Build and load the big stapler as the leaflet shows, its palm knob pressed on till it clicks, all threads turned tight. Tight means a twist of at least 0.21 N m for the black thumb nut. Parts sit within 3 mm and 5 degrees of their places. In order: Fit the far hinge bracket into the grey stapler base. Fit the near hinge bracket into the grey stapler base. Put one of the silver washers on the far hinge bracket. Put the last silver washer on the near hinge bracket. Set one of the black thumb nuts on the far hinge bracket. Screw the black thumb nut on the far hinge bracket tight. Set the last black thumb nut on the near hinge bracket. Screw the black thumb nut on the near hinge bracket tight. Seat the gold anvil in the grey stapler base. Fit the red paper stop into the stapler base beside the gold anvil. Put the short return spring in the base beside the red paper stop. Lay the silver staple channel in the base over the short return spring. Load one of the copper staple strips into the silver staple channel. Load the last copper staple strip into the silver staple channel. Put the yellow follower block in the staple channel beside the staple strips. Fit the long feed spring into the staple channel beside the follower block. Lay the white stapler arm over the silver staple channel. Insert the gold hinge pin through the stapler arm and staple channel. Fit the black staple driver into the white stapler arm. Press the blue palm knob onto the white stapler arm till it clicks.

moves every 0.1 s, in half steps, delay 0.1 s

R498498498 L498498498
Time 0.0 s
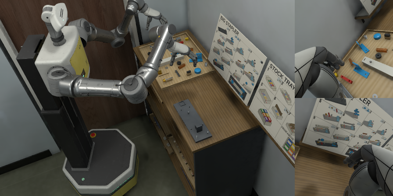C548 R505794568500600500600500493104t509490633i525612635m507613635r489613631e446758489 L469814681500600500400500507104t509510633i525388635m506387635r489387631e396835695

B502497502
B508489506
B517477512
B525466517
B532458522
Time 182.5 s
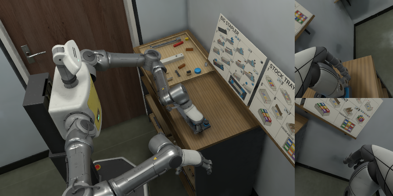C548 R503802413500600500600500509104t509490633i525612635m507613635r489613631e408750358 L513855502500600499428500569000t519448627i525438634m505440633r489454562e459811602

Lt495530506i502483503m501483502r500501506
Li500488501m502485502r500501505
Lt498510501i499496500m501495501r500501503
Lt500502500i499500499
Lt500499501i500501500
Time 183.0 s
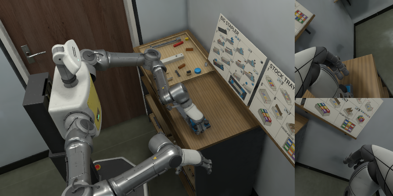C548 R503802413500600500600500509104t509490633i525612635m507613635r489613631e408750358 L513854503500600500428500569039t514477633i526422636m507423635r489457571e459811602

Lm500501500
hold
Lt500499500
L498494502t500499500i499501499
L498474502
L494452503500502500500
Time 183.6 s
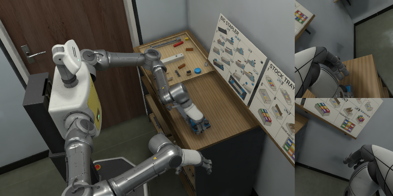C548 R503802413500600500600500509104t509490633i525612635m507613635r489613631e408750358 L513852503500600500428500569035t514475634i525424635m507424635r489457571e460810602

L480436514500514500500
L464432527500526500500
L447446542500536500500
L434464550500540500500
L427480556500540502500
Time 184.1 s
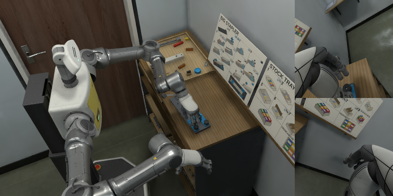C548 R503802413500600500600500509104t509490633i525612635m507613635r489613631e408750358 L503839510501600500445500584035t514475634i525424635m507424635r489457571e458800613

L425490558500540502500
L425496556500540502500
L425498556500540502500
L425498558500540502500
L425500560500540502500
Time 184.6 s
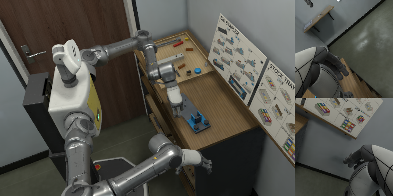C548 R503802413500600500600500509104t509490633i525612635m507613635r489613631e408750358 L485838524501600500477500597035t514475634i525424635m507424635r489457571e447793630

L428500562500540502500
L430500565501540504500
L435498569501540504500
L442500573500540502500
L449500580500540502500
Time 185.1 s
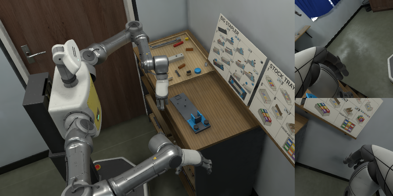C548 R503802413500600500600500509104t509490633i525612635m507613635r489613631e408750358 L468838540501600500512500599035t514475634i525424635m507424635r489457571e434786643

L456500583500540502500
L465500588500540502500
L472500590500540502500e458472526
L482498591501540504500e467474520
L488498592501540504500
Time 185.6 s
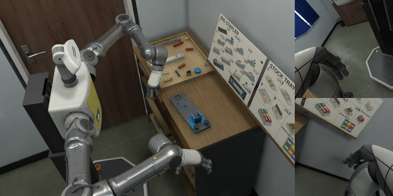C548 R503802413500600500600500509104t509490633i525612635m507613635r489613631e408750358 L461838562501600500545500589035t514475634i525424635m507424635r489457571e422778651

L497500594502540502500
L503500595502540500500
L511500594502540502500
L514500591502540502500
L518500590502540502500
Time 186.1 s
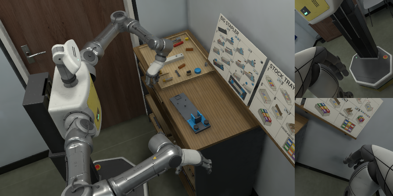C548 R503802413500600500600500509104t509490633i525612635m507613635r489613631e408750358 L462838585500600499573500568035t514475634i525424635m507424635r489457571e417776654

L520500590502540500500e506496499
L521500592502540500500e508494497
L521500592502540502500
L520506590502540502500
L520516588502540500500e513504494
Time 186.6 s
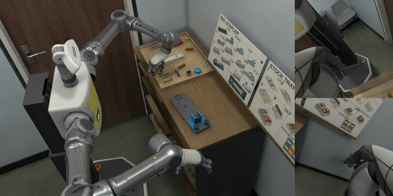C548 R503802413500600500600500509104t509490633i525612635m507613635r489613631e408750358 L468838608500600499592501539035t514475634i525424635m507424635r489457571e418776654

L519530582502540500500e517492493
L515542574504540499500e521488490
L509548551504530499500e517500493
L505546528502518500500
L500532510502510500500
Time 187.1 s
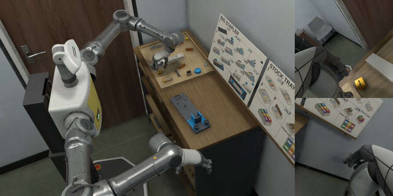C548 R503802413500600500600500509104t509490633i525612635m507613635r489613631e408750358 L471848623499600499599501512035t514475634i525424635m507424635r489457571e421775652

hold
hold
hold
L492506510
L485514517
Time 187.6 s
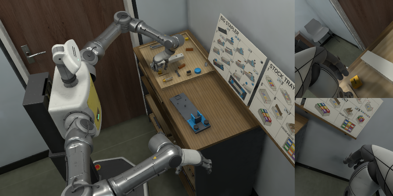C548 R503802413500600500600500509104t509490633i525612635m507613635r489613631e408750358 L471850624500600500599500510035t514475634i525424635m507424635r489457571e421776652

L481524518500500498500
L482530515
L490528510
L494524503500502500500
hold
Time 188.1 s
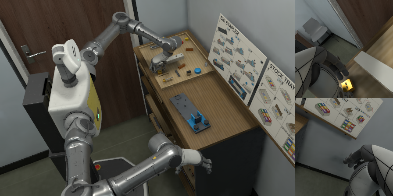C548 R503802413500600500600500509104t509490633i525612635m507613635r489613631e408750358 L468857627500600500600500510035t514475634i525424635m507424635r489457571e418779653

L498504498
hold
hold
Lt500497500i500502500m500503500
Lt501496500i500504500m500505500
Lt501496500m500505500
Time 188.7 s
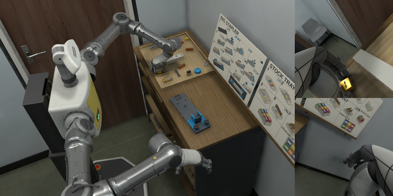C548 R503802413500600500600500509104t509490633i525612635m507613635r489613631e408750358 L468858627500600500600500509030t515473634i525426635m507426635r489457571e418779653

Lt501496500i500504500m500505500
Lt501496500i500504500m500505500
Li500504500m500505500
Lt500501500i500504500m500501500
Li500504500
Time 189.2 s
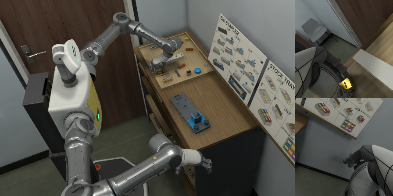C548 R503802413500600500600500509104t509490633i525612635m507613635r489613631e408750358 L468858627500600500600500509022t515470634i525431635m507432636r489457571e418779653

Lt501492498i500502499m500504498r500500499
Lt502482495i499504498m500508496r500500497
Lt502476493i499507497m499511496
Lt502479494i499509498r500500497
Lt502480494m499511496r500500497
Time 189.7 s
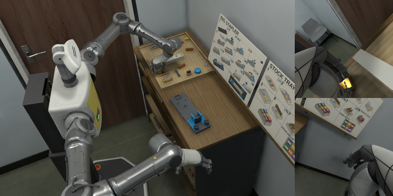C548 R503802413500600500600500509104t509490633i525612635m507613635r489613631e408750358 L468858627500600500600500509019t516467634i525432635m507433635r489457568e418779653

Lt502481494i499509497r500500497
Lt501481494r500500497
Lt501480494r500499497
Lt501480493r500499497
L498488500t501480493
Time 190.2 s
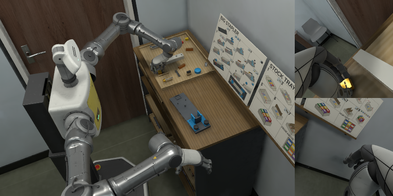C548 R503802413500600500600500509104t509490633i525612635m507613635r489613631e408750358 L468858627500600500600500509019t516467634i526432635m507433635r489456563e418779653

L498468500t501480493r500499498
L499440494500498500500t501481493
L499414482500492500500t501481494r500499499
L499412460500488500500t501481494r500498499
L501428429500488500500t501481494
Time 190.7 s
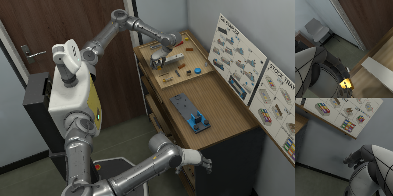C548 R503802413500600500600500509104t509490633i525612635m507613635r489613631e408750358 L468843623501600500599499514019t516467634i526432635m507433635r489454561e417772654

L503454406500486502500t501480494e539486481
L507476393500486502500t501480494
L515492390500486500500t501480494
L527498390500486500500t501480494
L540500395498486500500t501480494
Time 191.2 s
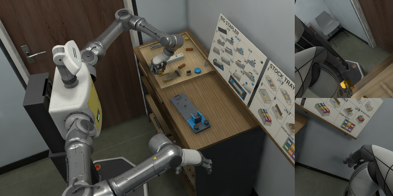C548 R503802413500600500600500509104t509490633i525612635m507613635r489613631e408751358 L472837597500600502597499525019t516467634i526432635m507433635r489453560e428772648

L554500403498486500500t501480493
L565502409498484500500t501480493e577518441
L574506416500484500500t501480493e579518431
L574522426500486500500t501481494e569524433
L564546436500486498500t501481494
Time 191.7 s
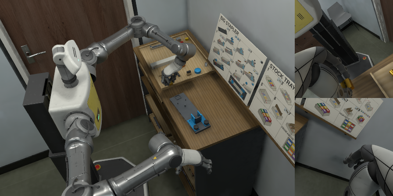C548 R503802413500600500600500509104t509490633i525612635m507613635r489613631e408750358 L490840573498600502592501538019t516467634i526432635m507433635r489453560e447777632

L543560456500490498500t501481494
L521558480t501481494
L505548495t501481494
L498536502t501481494
L496520501t501481494
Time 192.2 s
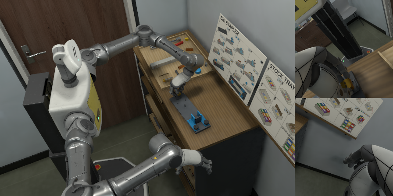C548 R503802413500600500600500509104t509490633i525612635m507613635r489613631e408750358 L495852569499600502591500541019t516467634i526432635m507433635r489453560e453786625

Lt501481494
Lt501481494
L498498502t501481494m500511495
Lt501481494
Lt500481494
L498500502t500481494
L496502503498500498500t501481494
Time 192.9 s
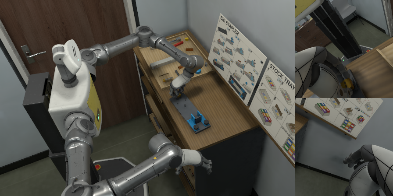C548 R503802413500600500600500509104t509490633i525612635m507613635r489613631e408750358 L495853569499600502591500541019t516467634i526432635m507433635r489453560e452787625

L494506501495500497500t501481494
L494506501t501481494
L494504499t501481494
L496502499498500500500t501481494
L496502499t501481494
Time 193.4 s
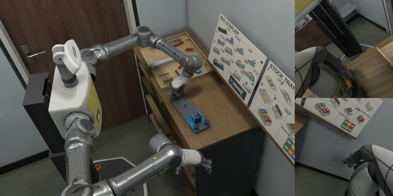C548 R503802413500600500600500509104t509490633i525612635m507613635r489613631e408750358 L494854568501600500591500541019t516467634i526432635m507433635r489453560e451788626

L498504500t501481494
L498504502t501481494
Lt501481494
Lt501481494
Lt501481494
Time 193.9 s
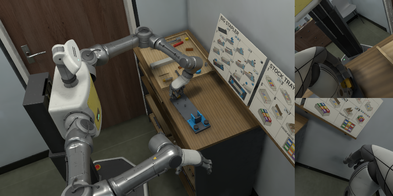C548 R503802413500600500600500509104t509490633i525612635m507613635r489613631e408750358 L494855568500600499591500541019t516467634i526432635m507433635r489453560e451788626

Lt501481494
Lt500485496i499506498m499508497
Lt500495499i500502500m500503499
Lt500501500i500499500m500499500
hold
Lt500501500
Li500499500m500499500
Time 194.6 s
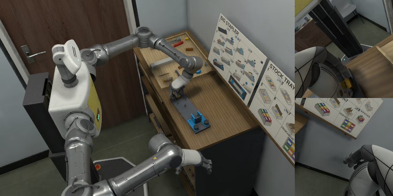C548 R503802413500600500600500509104t509490633i525612635m507613635r489613631e408750358 L494855568500600499591500541022t515469634i526430635m507431636r489453560e451788626

Lt500503500i500497500m500497500
Lt499505500i500495500m500493500r500501503
Lt499504500m500495499r500503506
Lr500503507
Lr500502507
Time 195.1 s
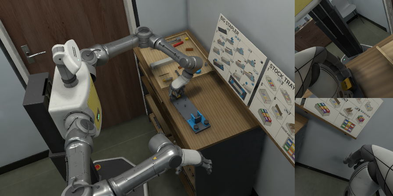C548 R503802413500600500600500509104t509490633i525612635m507613635r489613631e408750358 L494855568500600499591500541032t515474634i526425635m507425635r489455565e451788626

Lm499500500
L498494502r500500503
L498472502
L496450503500496500500e503470504
L497446509500484500500
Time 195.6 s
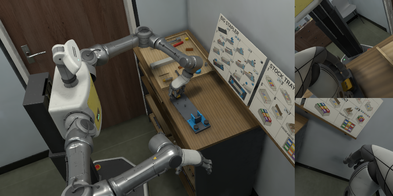C548 R503802413500600500600500509104t509490633i525612635m507613635r489613631e408750358 L494852568500600499591500542033t515474634i526425635m506425635r489457571e451785627

L497454515500470500500
L498464523500462500500
L499470529500460500500
L500476533498460500500
L498480533498460500500
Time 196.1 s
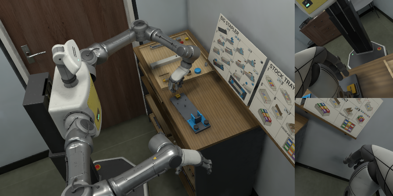C548 R503802413500600500600500509104t509490633i525612635m507613635r489613631e408750358 L494842573501600500576500565033t515474634i526425635m506425635r489457571e444780636

L498486535500460500500e462480535
L498488537500460500500e461482533
L498490537500460500500
L497492539500460500500
L497494539500460498500
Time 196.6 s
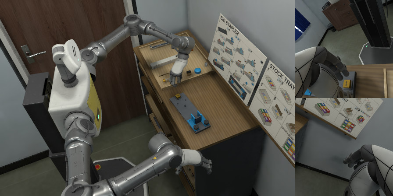C548 R503802413500600500600500509104t509490633i525612635m507613635r489613631e408749358 L494839582500600500548500588033t515474634i526425635m506425635r489457571e434776644

L497496539498460498500
L498496537498460500500
L498498537500460500500
L498498537500460500500
L497500539500460500500e457478520
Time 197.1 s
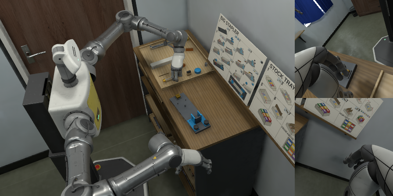C548 R503802413500600500600500509104t509490633i525612635m507613635r489613631e408750358 L494838592501600500510500599033t515474634i526425635m506425635r489457571e422773651

L499498539500460498500e461482519
Re506506501 L499498539500460498500e461482519
L499500539500460500500
L498500537500460500500
L498496537500460498500
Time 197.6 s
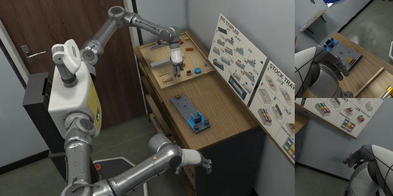C548 R503802413500600500600500509104t509490633i525612635m507613635r489613631e408750358 L495838601501600500478500598033t515474634i526425635m506425635r489457571e411768656

L497498537500460498500
L497498539500460500500
L498498537500460500500
L498500537500460500500
L498498537500460500500
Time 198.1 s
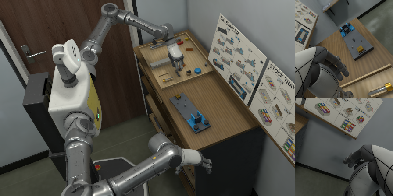C548 R503802413500600500600500509104t509490633i525612635m507613635r489613631e408750358 L495838612500600500442500581033t515474634i526425635m506425635r489457571e402764659

L499498539500460500500
L498498537500460498500
L498498537502460498500
L497500537502460500500
L498498537500460500500
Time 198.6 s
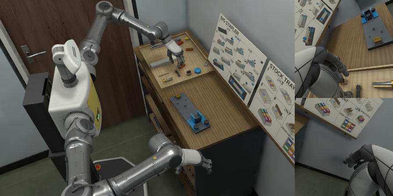C548 R503802413500600500600500509104t509490633i525612635m507613635r489613631e408750358 L495838620501600500419500559033t515474634i526425635m506425635r489457571e394760660

L498500537500460498500
L498498537500460498500
L498498537500458500500
L498498537500458500500
L498500537500460500500
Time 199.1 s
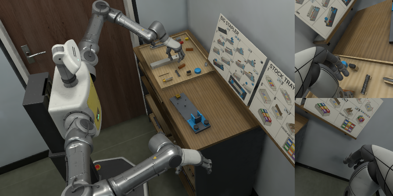C548 R503802413500600500600500509104t509490633i525612635m507613635r489613631e408750358 L495838630500600500403500526033t515474634i526425635m506425635r489457571e390760660

L498498537500460500500
L498498537500460500500
L498498537502460498500
L498500537502460500500e504502499
L498500537500458500500
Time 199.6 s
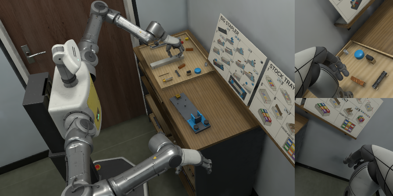C548 R503802413500600500600500509104t509490633i525612635m507613635r489613631e408750358 L495838640501600500400501491033t515474634i526425635m506425635r489457571e388760661

L498498537500458500500
L498498537500460500500
L498498537500460500500
L498500537500460500500
L498500537502460500500
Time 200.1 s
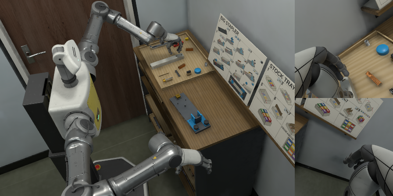C548 R503802413500600500600500509104t509490633i525612635m507613635r489613631e408750358 L495838649500600500410500456033t515474634i526425635m506425635r489457571e389762661

L498498537502460500500
L498496537502460500500
L498498537500460500500
L498498537500460500500
L498498537500460500500
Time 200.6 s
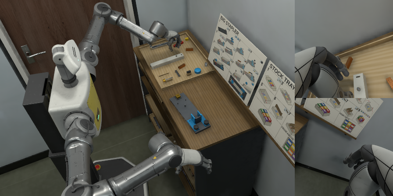C548 R503802413500600500600500509104t509490633i525612635m507613635r489613631e408750358 L495838660501600500434500425033t515474634i526425635m506425635r489457571e393764661

L498498537502460500500
L498498537502460500500
L498498537500460502500
L500500535500460502500
L498500537502460500500e533514494
